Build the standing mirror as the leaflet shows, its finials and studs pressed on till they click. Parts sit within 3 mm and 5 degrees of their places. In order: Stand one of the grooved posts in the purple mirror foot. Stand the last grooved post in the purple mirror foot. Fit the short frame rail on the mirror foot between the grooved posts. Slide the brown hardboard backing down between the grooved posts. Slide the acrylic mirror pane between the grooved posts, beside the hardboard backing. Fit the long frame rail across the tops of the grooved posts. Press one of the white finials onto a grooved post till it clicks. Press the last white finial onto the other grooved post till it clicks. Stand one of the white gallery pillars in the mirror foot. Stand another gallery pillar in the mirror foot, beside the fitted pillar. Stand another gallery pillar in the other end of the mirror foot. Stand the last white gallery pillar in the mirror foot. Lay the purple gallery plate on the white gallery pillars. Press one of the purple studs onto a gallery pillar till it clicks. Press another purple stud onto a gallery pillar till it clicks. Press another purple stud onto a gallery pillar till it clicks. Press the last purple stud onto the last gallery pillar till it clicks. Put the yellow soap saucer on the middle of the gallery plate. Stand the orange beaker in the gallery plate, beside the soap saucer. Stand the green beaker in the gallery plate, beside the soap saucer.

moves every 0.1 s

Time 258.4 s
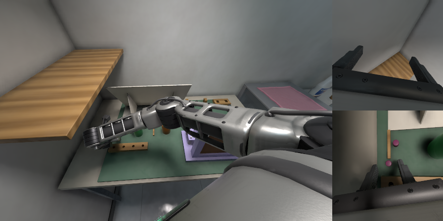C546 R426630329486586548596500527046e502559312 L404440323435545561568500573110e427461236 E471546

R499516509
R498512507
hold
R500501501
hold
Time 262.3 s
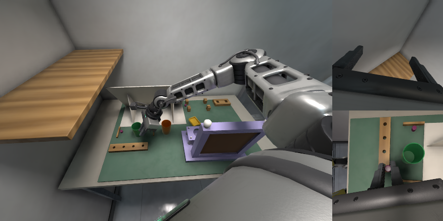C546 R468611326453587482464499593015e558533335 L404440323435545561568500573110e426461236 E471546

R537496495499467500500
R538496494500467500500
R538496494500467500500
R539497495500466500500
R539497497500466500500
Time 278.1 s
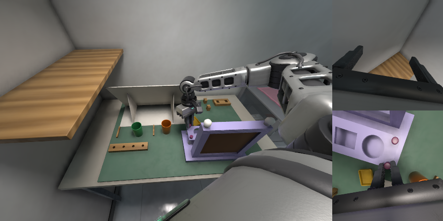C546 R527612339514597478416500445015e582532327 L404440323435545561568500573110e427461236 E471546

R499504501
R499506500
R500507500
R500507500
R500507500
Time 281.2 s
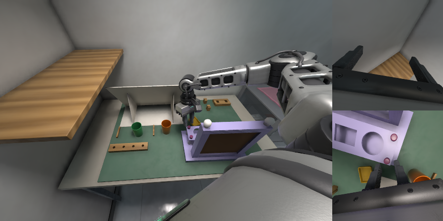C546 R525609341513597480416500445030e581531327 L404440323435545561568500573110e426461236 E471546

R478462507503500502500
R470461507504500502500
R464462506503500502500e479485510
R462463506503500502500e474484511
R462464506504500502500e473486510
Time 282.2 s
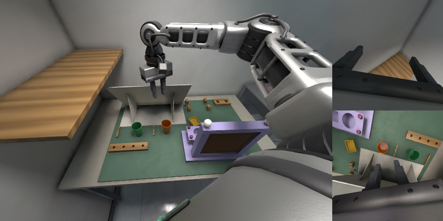C546 R487568347505600492416500445030e555515335 L404440323435545561568500573110e427461236 E471546

R461465505504500502500
R462465506504500502500
R465468506503500502500
R470472504503500502500
R477478503
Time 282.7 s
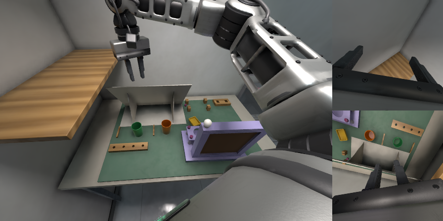C546 R467550349501600498416500445030e536506333 L404440323435545561568500573110e427461236 E471546

R485486502502500501500
R493494502
R498498501
hold
hold
B499500500
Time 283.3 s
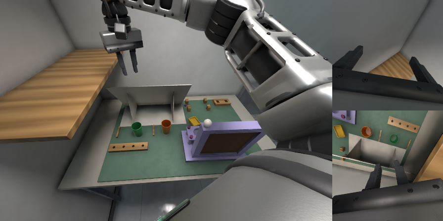C546 R463546350500600500416500445030e532504332 L404440323435545561568500573110e427461236 E471546

B493500500
B481500500
B467500500
B455500500
B446500500
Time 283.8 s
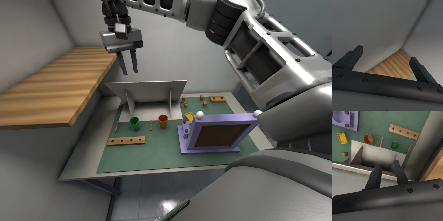C546 R463546350500600500416500445030e532505331 L404440323435546561568500573110e427461236 E471546

B441500500
B439500500
B441500500
B445500500
B452500500
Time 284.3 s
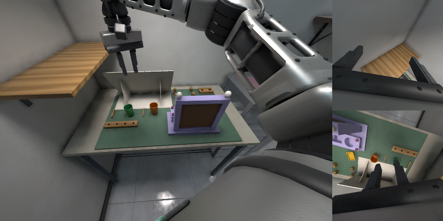C546 R463546350500600500416500445030e532505332 L404440323435545561568500573110e427461237 E471546

B462500500
B475500500
B488500500
B498500495
B502500485
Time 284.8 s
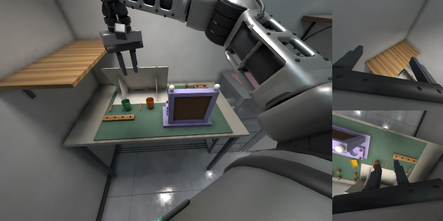C546 R463546350500600500416500445030e532505332 L404440323435545561568500573110e427461237 E471546

B501500471
R502500500 L502499500 B500500458
L503499500 B499500447
B499500438
R501500501 B499500432
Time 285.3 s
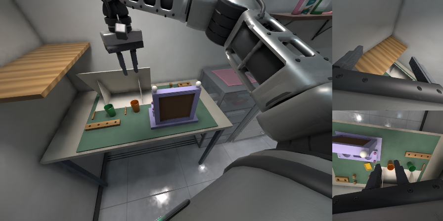C546 R464546350500600500416500445030e532505332 L404440323435545561568500573110e427462237 E471546

L501500500 B500500428
B500500427
B500500429
B500500433
B500500440
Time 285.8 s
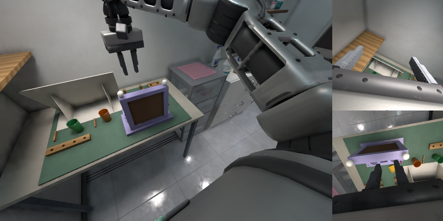C546 R464546350500600500416500445030e532505332 L405440324435545561568500573110e427462237 E471546

B500500449
R499500499 B500500460
L499500499 B500500472
B500500486
R498500499 L498500499 B504500500
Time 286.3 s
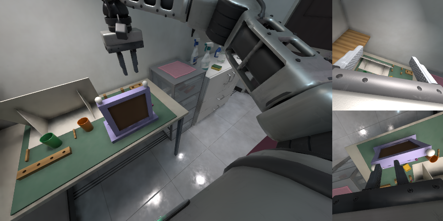C546 R464546350500600500416500445030e532505332 L405440323435545561568500573110e427461236 E471546

L498500499 B514500513
B527501523
R498502503 L497502503 B539501533
L497502503 B549502541
B556502547
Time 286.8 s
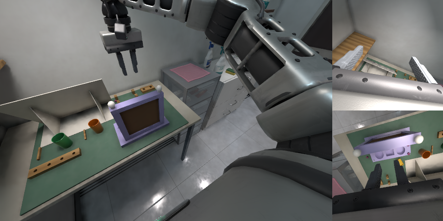C546 R463546350500600500416500445030e528505335 L404440323435545561568500573110e425461237 E471546

R498500500 B560503551
B561503552
B559503550
L499500499 B554502545
B545502538
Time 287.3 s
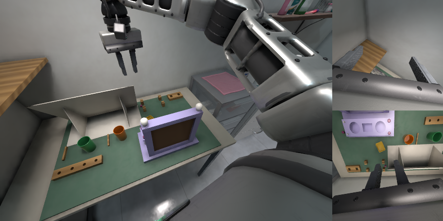C546 R463546349500600500416500445030e529504334 L404440323435546561568500573110e425461237 E471546

B534501530
R502499498 B522500520
L503498498 B509500508
R503499499
hold
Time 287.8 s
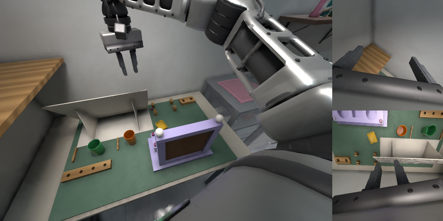C546 R463546350500600500416500445030e532505331 L404440323435545561568500573110e427461236 E472546

hold
L499501501
hold
hold
hold
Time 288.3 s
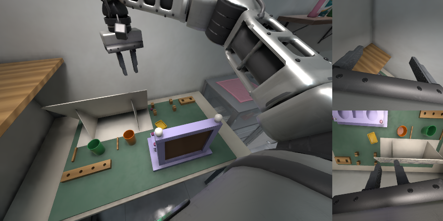C546 R463546350500600500416500445030e532505332 L404440323435545561568500573110e427461236 E471546

hold
hold
R503499504499507500500
R506500509498514499500
R509508514497522498500
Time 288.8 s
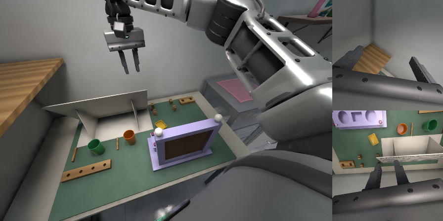C546 R465546352501600498409500458030e532505332 L404440323435545561568500573110e427461236 E471546

R510518517496528498500
R511523520495531499500
R512525520495532500516
R512525520495533500500
R511525520495533501500
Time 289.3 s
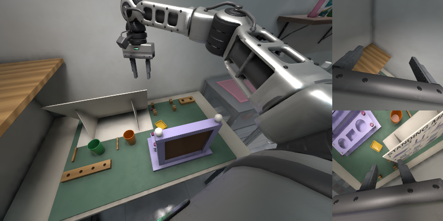C546 R471559363498599488402500518046e534511334 L404440323435545561568500573110e427461236 E471546

R510524519496533501500
R510524520496533502500
R510525520496533503500
R510526520496533503500
R508526519497533504500
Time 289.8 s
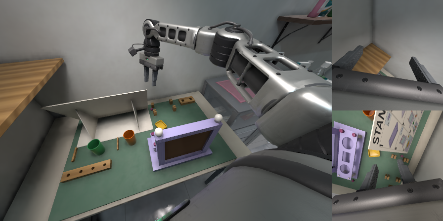C546 R476572373487598485427500568046e539520336 L404440323435545561568500573110e427461236 E471546

R507527518497533504500
R507528517498533504500
R507530517499533505500e518511501
R506531515499533505500
R505531514499533505500
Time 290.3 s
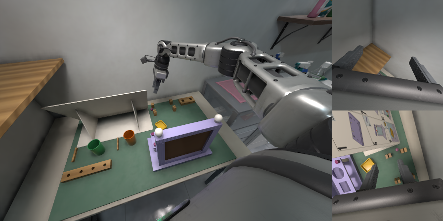C546 R480590383470595496488500599046e547527336 L404440323435545561568500573110e426461236 E471546

R504532513500533505500
R505532512501533505500
R504532510502533505500
R503533509502534505500
R503533508502534505500
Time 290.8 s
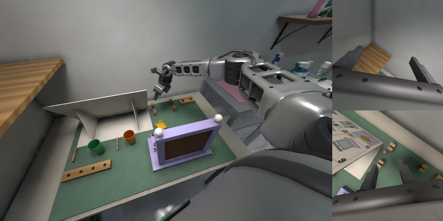C546 R482608389466592519549500587046e554534335 L404440323435545561568500573110e426461236 E471546

R503533506503533505500
R502533504504533504500
R502532504504533503500
R502529503504529503500
R502524503503524502500e483509499
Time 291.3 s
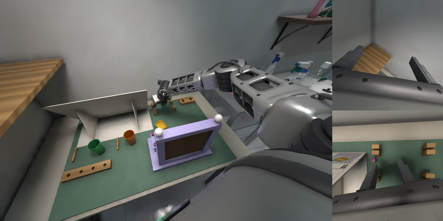C546 R483625391478588542589500546046e549540335 L404440323435545561568500573110e426461236 E471546

R502517502502519501500
R501511502502513501500
R501506500501507501500
R501502500
hold
hold
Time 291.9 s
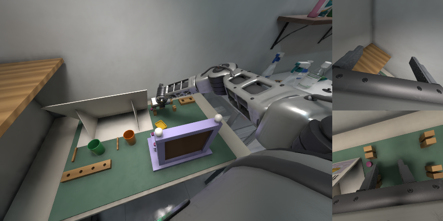C546 R483629392484587547595500531046e544543334 L404440323435545561568500573110e427461236 E471546

R497500499500500499540
R494500499501500499540
R494500499501500500540
R498501500500500500524
R500504502
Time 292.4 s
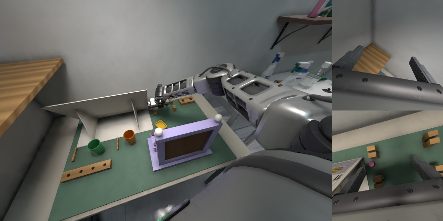C546 R482629391485586548595500531110e543543334 L404440323435545561568500573110e427461236 E471546

R499508504
R498510505
R498509505
R499508505
R499507504
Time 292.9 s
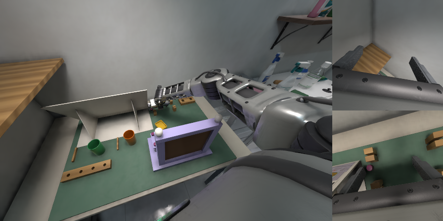C546 R481634394485587548595500531110e539547333 L404440323435545561568500573110e427461236 E471546

R499505502
R499503502
hold
R500501500500500500492
R501500501
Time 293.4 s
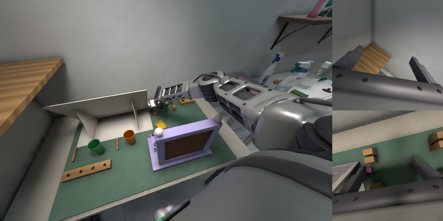C546 R480636395485587548595500531109e537549332 L404440323435545561568500573110e427461236 E471546

R502500501500500500488
R503500501
R503500501500500500485
R503500501
R504500501500500500484
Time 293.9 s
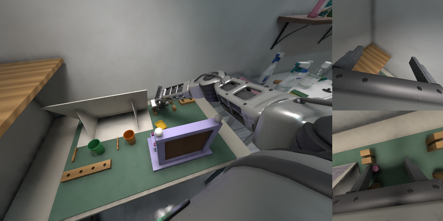C546 R482636395485587548595500531075e538549332 L404440323435545561568500573110e427461236 E471546

R504500501
R504500501500500500485
R504499501
R504499501500500500490
R503500501
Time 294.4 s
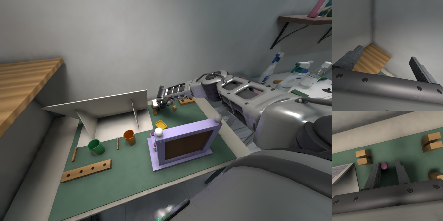C546 R484635396485587548595500531034e540548333 L404440323435545561568500573110e427461236 E471546

hold
R498500500
R495500499
hold
R498500499
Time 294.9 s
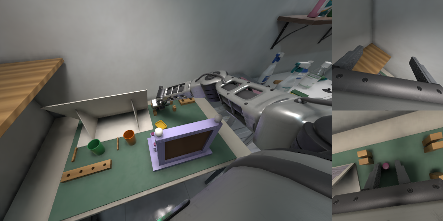C546 R483636396485587548595500531034e539548333 L404440323435545561568500573110e427461236 E471546

hold
hold
R498500502500500500492
R496500503
R497500502
hold
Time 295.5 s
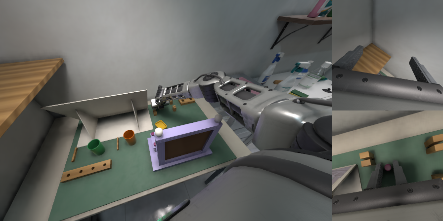C546 R482635396485587548595500531026e538549332 L404440323435545561568500573110e427461236 E471546

hold
R500500500500500500474
hold
hold
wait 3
R500489500
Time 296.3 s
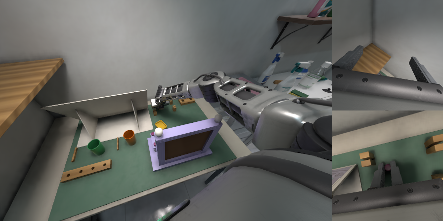C546 R482635397485587548595500531015e537549332 L404440323435545561568500573110e427461236 E471546

R500478500
R500468500
R500464499500498500500
R503466500500490500500
R507472500500481500500
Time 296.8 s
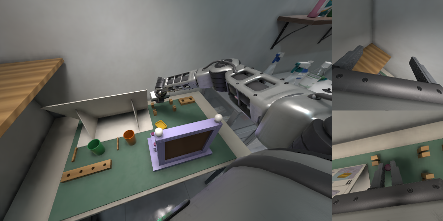C546 R482619396482586547593499537015e546539335 L404440323435545561568500573110e427461236 E471546

R515479501499474500500
R523484500499471500500
R527489500500471501500
R528494500500471500500
R529496500500471499500
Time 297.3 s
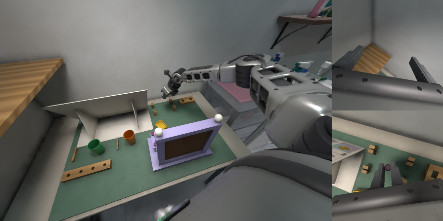C546 R494611397461587531563500578015e564536333 L404440323435545561568500573110e426461236 E471546

R530496500500470499500
R532496499500469500500
R534495497500468500500
R534494494500466500500
R535494490500466500500
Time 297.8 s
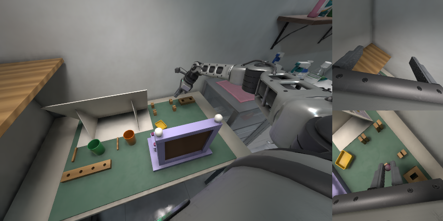C546 R512608396450587504509500600015e570540331 L404440323435545561568500573110e427461236 E471546

R534494485500466500500
R531493479500466500500
R527493472500466500500
R523493467500466499500
R517493463500466499500
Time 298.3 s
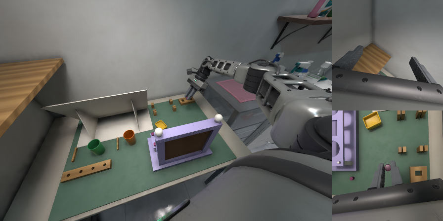C546 R529604383457587474448500585015e572539330 L404440323435545561568500573110e427461236 E471546

R512494461500466500500
R508495461500467500500
R506495461500467500500
R505495461499467500500
R505495461499467499500
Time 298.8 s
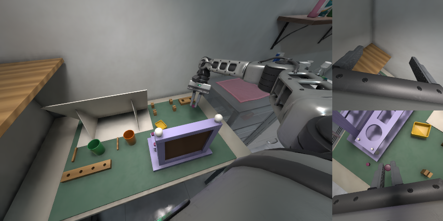C546 R534601362481587454407500537015e580537327 L404440323435545561568500573110e427461236 E471546

R504496462500467499500
R504501464500468500500e507494497
R505507469499470500500
R504516479499474500500
R503522489499480500500
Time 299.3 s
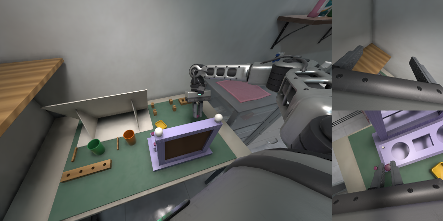C546 R537604345510587452402500480015e583535326 L404440323435545561568500573110e427461237 E471546

R501522496500489500500
R500518500
hold
R500503500
hold
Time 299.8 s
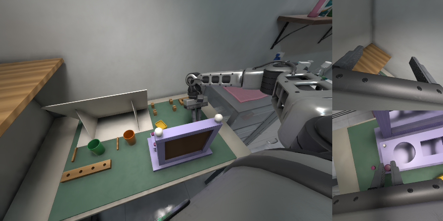C546 R537611344515587453405500470015e581538326 L404440323435545561568500573110e427461236 E471546

R500500500
hold
R500501500499500500500
R501502500
R501505500
R500507500
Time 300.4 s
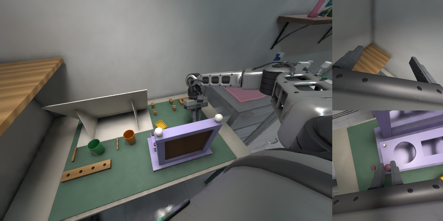C546 R537612344515586452404500471015e581538327 L404440323435545561568500573110e427461236 E471546

R500508500
R500507500
R500507500
R500506500
R500508500
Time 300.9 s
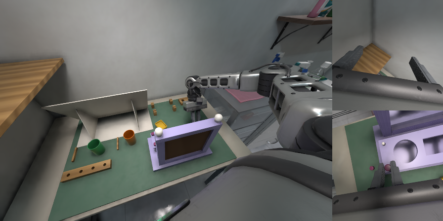C546 R537615344515586452404500471015e579540327 L404440323435545561568500573110e427462237 E471546

R500510500
R501512500
R501513499
R501512499
R501509499
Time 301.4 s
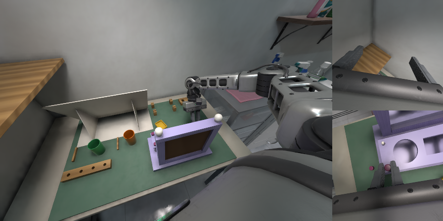C546 R537616344515586451404500471015e579540328 L404440323435545561568500573110e427462237 E471546

R501501499
R501496500
R500495500
hold
R500498500
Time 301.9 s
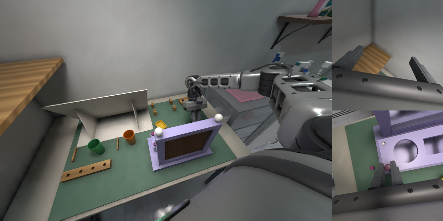C546 R537614344515586452404500470015e580540327 L404439323435545561568500573110e427461236 E471546

hold
hold
R500503500
R500505500
R500504500
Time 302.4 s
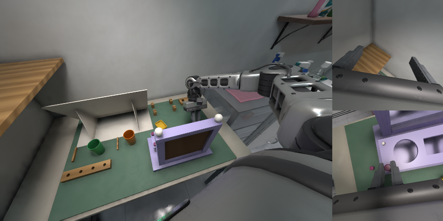C546 R537615344515586452404500471015e580540327 L404440323435545561568500573110e427461236 E471546

R500502500500500500515
hold
hold
hold
R500498501
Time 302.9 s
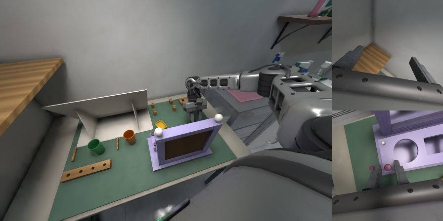C546 R537616344515586452404500471030e579540327 L404440323435545561568500573110e427461236 E471546

R499491505
R498484509
R501482510
R507484510500501500505
R520492509
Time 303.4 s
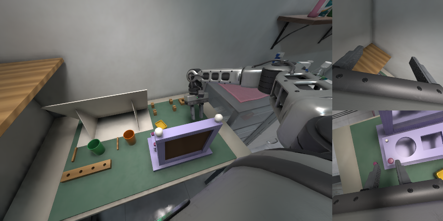C546 R539608348514587452404500471035e580538327 L404440323435545561568500573110e427461236 E471546

R531503506500501500500
R532516503500502500500
R525528502500502500500
R516536501500502500500
R509539500500502499500
